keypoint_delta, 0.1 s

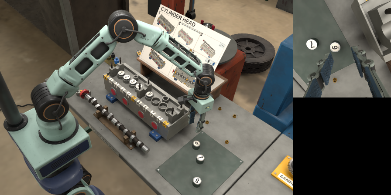R 213 970 801, -1 100 0, -48 -1 88, 44. Base. Camera 1120, 0 71 70, 100 0 0

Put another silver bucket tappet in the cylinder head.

R511546488506500502498500498 B500500500
